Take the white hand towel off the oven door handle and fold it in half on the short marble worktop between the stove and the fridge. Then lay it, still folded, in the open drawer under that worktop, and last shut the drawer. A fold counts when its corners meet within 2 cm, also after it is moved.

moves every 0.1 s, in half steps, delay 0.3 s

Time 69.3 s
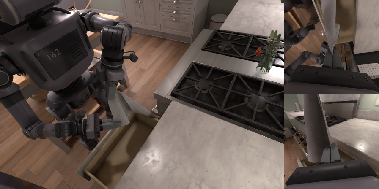C548 R460641338595525520525483405006e346657349 L461606345471594482554500416005e468582421

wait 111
R498490500498500500500 L504494503496498501500
R496478497494500501500 L507488505491494502500
R496462497487500502500 L513480508485486505500
R497448495481500503500 L516472511480480508500
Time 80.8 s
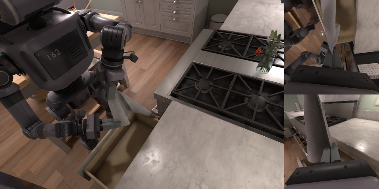C548 R460641338595525520525483405006e346657349 L461606345471594482554500416005e468582421

R495440495479498502500 L520464514476478510500
R495436495479498502500 L520462514473476511500
R495434495479500504500 L522462514473476511500e534520555
R495434495477500504500 L521462516473476511500
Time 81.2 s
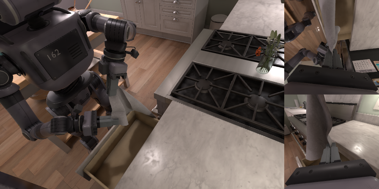C548 R460634337594527518525475406006e349656346 L463602347470590469562494421005e473585427

R493436495477500502500e537476464 L521460516473478511500
R493436495479498502500e540472463 L521462516475478512500
R495434495479498502500e542464459 L523462517475476512500
R497434493477498504500e545458455 L524462515474476509500
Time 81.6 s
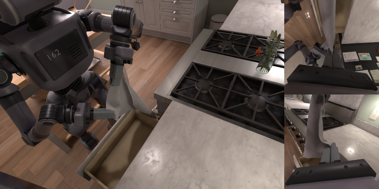C548 R458620336594532514527461412006e356652337 L468594350471580447575485436005e481589438

R504434491475500501500 L526460511474478507500
R513432486473500501500 L531458506475480503500
R528428481470498498500 L539456497476482498500
R541424477466496498500 L544454492477484492500
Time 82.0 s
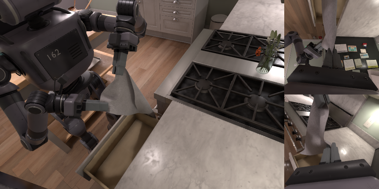C548 R457606335593536510529448419006e365645328 L473586353477566429586480454005e484594448

R548422474464496497500 L545454488476486487500
R550422473464496495500e553428475 L547454488476486487500
R550422473464496495500e548430483 L547452488478484488500
R550422473464496495500e543426486 L547450488478484488500
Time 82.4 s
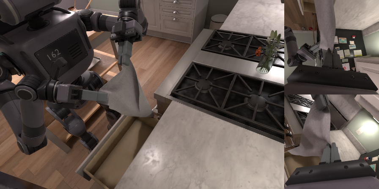C548 R463590331593537503529432433006e376632319 L481576353488553416591472470006e486595453

R550422473464498495500e537426489 L545452488478486488500
R549424475466498496500e532428492 L545454486480486488500
R548432474472498497500e529434497 L546454484484488489500
R544442474478498498500e526444503 L542456481488492490500
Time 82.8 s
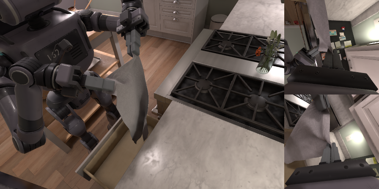C548 R473574325594535496529416454006e386616314 L491566351502538408590459485005e486594453

R540454473484500499500 L539458477492494490500
R540458473488500500500 L539462475496496491500
R537462474492500500500 L537464474498496491500
R535466478492500500500 L533466476499496494500
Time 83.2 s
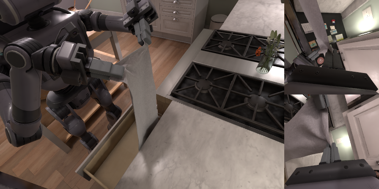C548 R484559319594532490528408474005e393601314 L500556348512526404587451498005e486592451

R526476482 L526474482499498496500
R517484487496500499500 L518482489499498496500
R509492496 L509492494
hold
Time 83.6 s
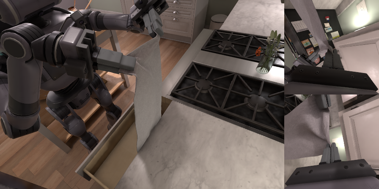C548 R492551314594531488529406481005e397591315 L508549343516524404584446501005e484585445

hold
hold
hold
hold
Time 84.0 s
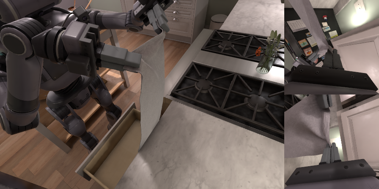C548 R494548312594531487529406482005e398588316 L511546341517523404583444502005e483582443

hold
hold
hold
hold
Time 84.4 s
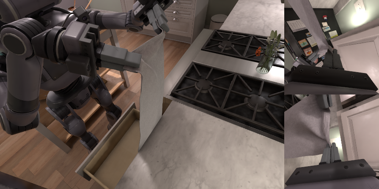C548 R494548312594531487528406482005e398588316 L511546341517523404583444502005e483582443

hold
hold
hold
hold
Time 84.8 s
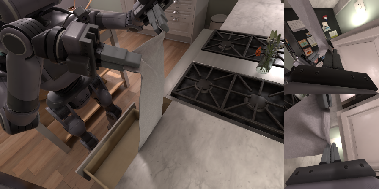C548 R494548312594531487529406482005e398588316 L511546341517523404583444502005e483582443

hold
R505494497 L505494497
R510488492 L512486492
R519478487 L519478485
R528474481 L528474481
R537480476 L537480474498496498500
R544494472 L544494470495494495500
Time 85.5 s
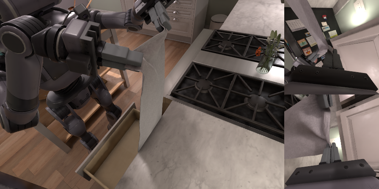C548 R495547311594531488529406482005e398587317 L512544340517523404583444502005e482581442

R551514465498502498500 L549514464493490493500
R556532464497502495500 L554532463491486492500
R554548463494502491500 L554548461490480490500
R551556465492502486500 L552558463490476488500
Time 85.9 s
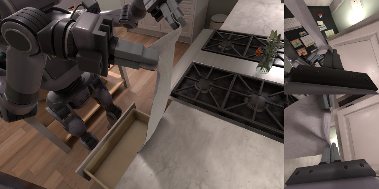C548 R504544305594531488529406482005e401579320 L521542335520520404582443505005e478574436

R549562466491502482500 L549562464488472486500
R549564468491502482500 L547568466490472486500
R544570470491502484500 L542572469494474487500
R537574474490502486500 L538574472498478487500
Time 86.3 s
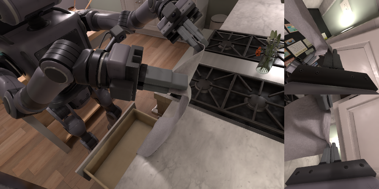C548 R515554298596523485521403486005e404580324 L532552327536512407575437521005e475578430

R531578477492504490500 L531578477504482491500
R526582482495504495500 L526584482507486493500
R516588489496504497500 L516590489507490495500
R509588494 L509588494505494497500
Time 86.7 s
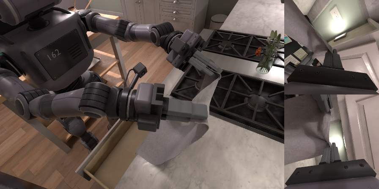C548 R524570292598511482510401492005e407586327 L541568321553505415563431535005e471584424

R505568497 L505568497
R502540500 L502540498
R500526502 L500526500
R500526500 L500524500
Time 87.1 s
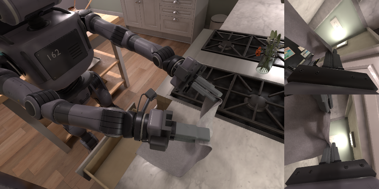C548 R527588289597510480508401494005e409591330 L544587319558507419559427536005e466587419

R500526498 L502528500e497508495
R500526500 L502526500e493504493
R500526500 L500524500e488498488
R498540502 L498538502502504500500e495512493
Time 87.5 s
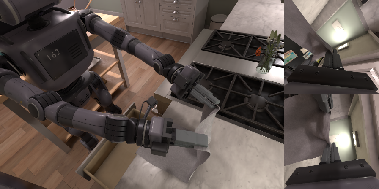C548 R527594289597510480509401494005e409594331 L544593319558507419558427536005e465590418

R493562505499498504500 L493562503507508497500e506536513
R487574506500494510500 L488572508511512494500e521556528
R480562510500492512500 L478562508516516493500e525558541
R473554515501492514500 L473552513518516493500e528550546
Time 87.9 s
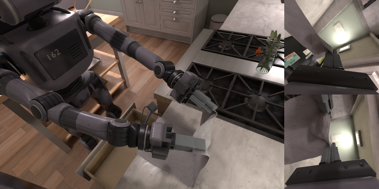C548 R527602290597510480509401494005e409597332 L544600319557508418559427534005e464592417

R466556516503490519500e468552484 L468552516522520490500e526542546
R464556518502490521500 L464556520525524488500
R464554518500492520500 L464552520525526486500
R464548520501492518500 L464546520523526484500
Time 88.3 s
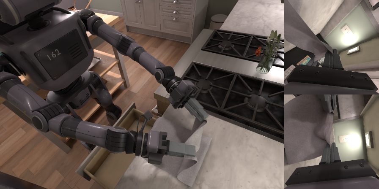C548 R522616292597520485519402495005e404608329 L539614321549516414558421518005e469603425

R462544519501494516500 L464542520521528484500
R462542519501496514500 L464540520521528484500
R464542520501496514500 L464538518519528483500
R464542520501496514500 L464540520520528481500
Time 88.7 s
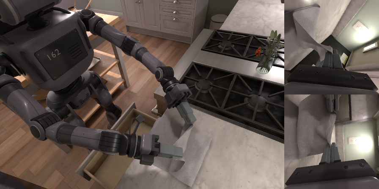C548 R514627296594534491533406495005e397617326 L532624325534528410550414493005e473610433

R462542517502496513500 L464542520520526481500
R462540519502496513500 L464540520519526483500
R461538521500496510500 L466538520517526483500
R461536525499496508500 L467534522513524484500
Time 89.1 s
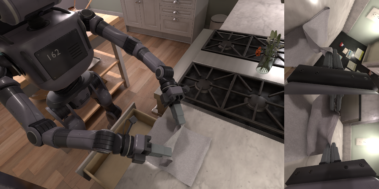C548 R506636300590543494543410495005e390624324 L524633329519538410535411470005e475613439

R458536527499498508500e465534504 L467534522511524486500
R458532527499498506500 L469534523509522485500
R461530525499498504500 L470530521507522485500
R463530524499498504500 L472528521507520487500
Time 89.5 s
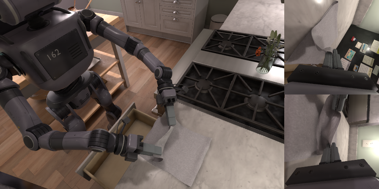C548 R498644305587549496549413497005e382630322 L516641333508547412518413455005e476616443

R472522519499498504500 L479522516506514491500
R483514513 L486514510503510493500
R493508507 L493506505
hold
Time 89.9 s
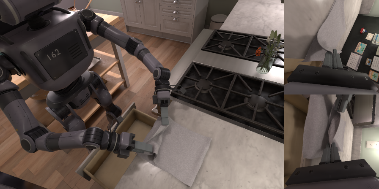C548 R490650310585552497552415498005e374637323 L510648338499552414502415448005e476619447

hold
hold
hold
hold
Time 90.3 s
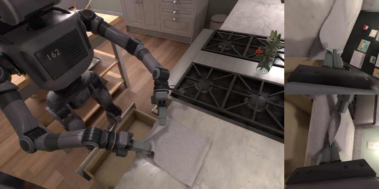C548 R488652312585553497553415498005e372638323 L508649339497553415498415447005e476620448

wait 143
R496500501 L498502502
R489502502 L491506504
R483504505 L484510511
R478504508 L479510514
R474504509500498498500 L477510516
R474504507 L477512516
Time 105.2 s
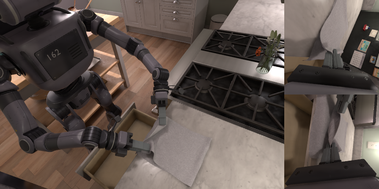C548 R487652312585553497553415498005e371639323 L508649339497553415498415447005e476620449

R480502507 L482510511
R489502504500500500510 L488506508500500502510
R494502501
L500500502
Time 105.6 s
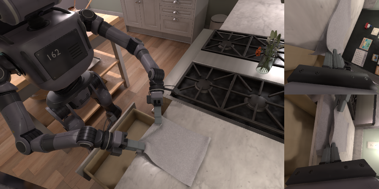C548 R482653314585552498552415499005e366641323 L503652342498553415498415447005e476623454

hold
L500500500
hold
L500500500
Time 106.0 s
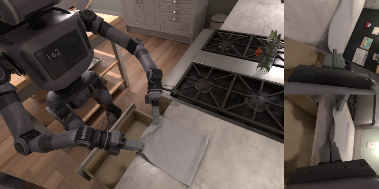C548 R481652314586552498552414499015e364641323 L501652343497553415499415447015e476624456

R494500501 L501498506
R486498501 L501494516
R473494501 L500488531e514492533
R465490500 L501484541e514492543
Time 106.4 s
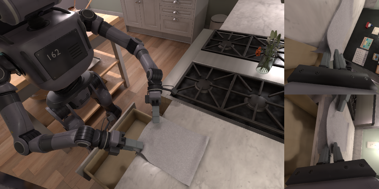C548 R481653314586552498552414499015e364641323 L501652343497553415499415447015e476624456

R462488499 L502480545
R463490501 L502482545
R471492503e475506501 L502488535
R482496501e483506503 L500492522
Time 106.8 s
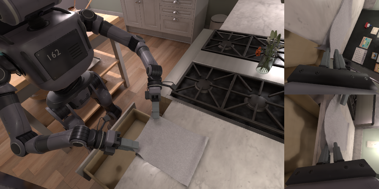C548 R476651314585552498552415499015e359642322 L502650349498553415499415447015e478623462

R492498500 L500496510
hold
L500500500
hold
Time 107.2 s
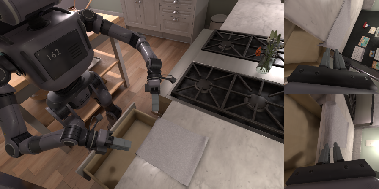C548 R469650315585552498552415499015e354643321 L501647356497553415499415447015e479623470

hold
hold
hold
hold
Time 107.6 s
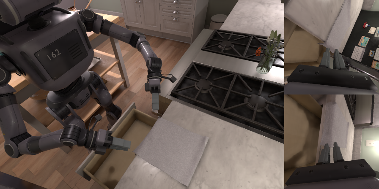C548 R469650315585552498552415499015e353643321 L502647357497553415499415447015e479622471

hold
hold
hold
hold
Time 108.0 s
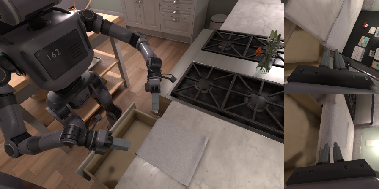C548 R469650314585552498552415499015e353643321 L502647357497553415499415447015e479622470

hold
hold
hold
hold
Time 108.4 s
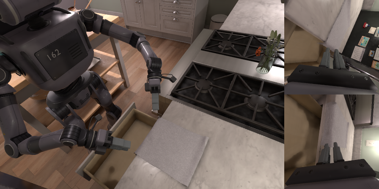C548 R469650314585552498552415499015e353643321 L502647357497553415499415447015e479622470

hold
hold
hold
R500502500500502500540 L498502500500496498540
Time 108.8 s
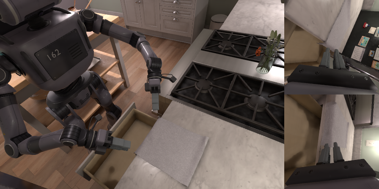C548 R469650315585552498552415499015e353643321 L502647357497553415499415447015e479622470

R500504502500502498540 L496506499500490500540
R499506504500502498540 L494510497500484500540
R501510506500504498540 L494512497498478500540
R501512506500504498540 L493514497498474500539
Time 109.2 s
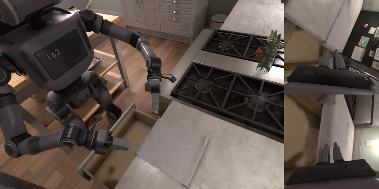C548 R469650314585552497552415498015e353643321 L502647357498553415499415447015e479622471

R501512506500504498530 L492516499498472502500
R501512506500504498500 L491514496498472502500
R501512506498504498500 L493516497498472500500
R501514506498504498500 L496516497496472499500
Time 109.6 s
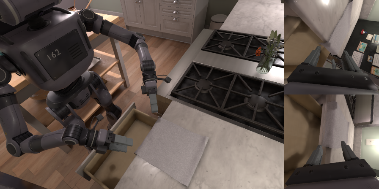C548 R469652316586551495551414497061e353644323 L500650356511552416506415448081e477625472

R505516505500504498500 L497518495496470499500
R512520502500506498500 L500520488496468499500
R518522501500506498500 L505524483496466499500
R522524502500504498500 L510528479496466497500
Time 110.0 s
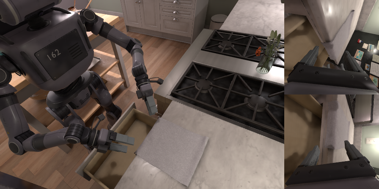C548 R469654317587549493549413496082e352647326 L498653356528551419517414452082e471634470

R522524500498504498500 L510528479498468498500
R518520499 L507522483498474498500
R512512500 L506514489498482500500
R506504499
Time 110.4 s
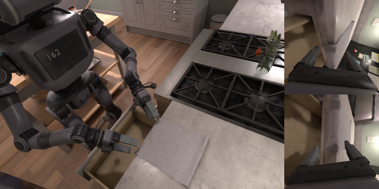C548 R473659317587548490548412494082e355649330 L499659352547548426526412459082e460643462

hold
L500500500
R500500500
R500500498 L500500498
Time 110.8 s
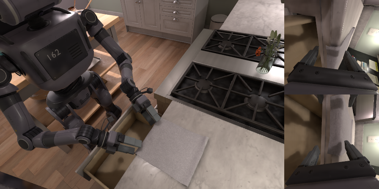C548 R476662317587547488547412494082e357649331 L500662350557547433531412464082e454646456

R507500495 L507500495
R514498488 L512498490
R519498485 L519498487
R521500484 L521500486
R521498486 L521500486
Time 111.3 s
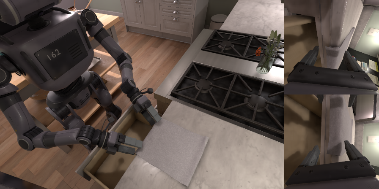C548 R477662316587547488547412494082e358649331 L501662349557547433531412464082e454646455

R516498489 L516498489
R509490494 L509492494
R500484498 L502486498
R493482505 L493484505
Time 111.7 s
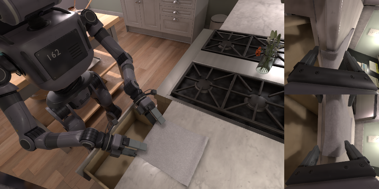C548 R481662313587547488547412494082e362647330 L505662346557547433531412464082e456644452

R484484509 L486484512
R482482511 L481484515
R482480511 L481480513
R486478510 L486476512
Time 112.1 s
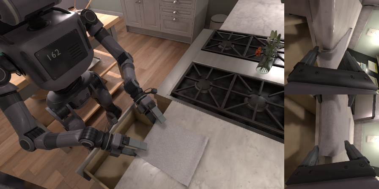C548 R481659313587547488547412494082e363646329 L505659346557547433531412464082e457643452

R488476508 L488472508
R493472505 L493470505
R496472501 L498468502
R500474500 L500472500
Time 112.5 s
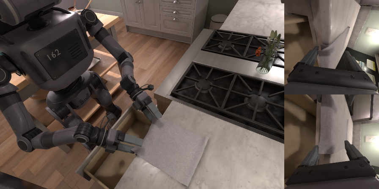C548 R477654316587547488547412494082e360647329 L501655349557547433531412464082e457644454

R500478500500500500460 L500478500500500498460
R498490500500500500460 L500490502500500500460
R496504501500500500460 L497502504500500500460
R494512501500500500460 L497512506
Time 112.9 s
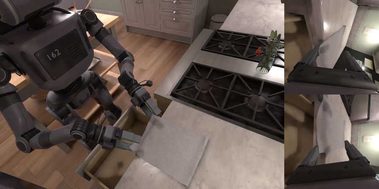C548 R476648316587547488547412494082e360646327 L500649349557547433531412464082e458643454

R492514500500500500460 L495516505
R492514500500500500473 L495514505500500500460
R492514500e490508510 L495514507500500500460
R492514500 L497514507500500500476
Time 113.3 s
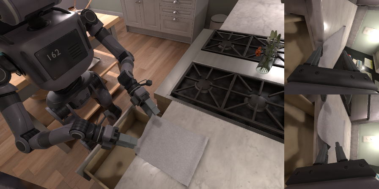C548 R475649316587547488547412494012e359646327 L500649350557547433531412464048e458643454

R492514500 L497514507
R492512499 L495512505
R494512499 L495510503
hold
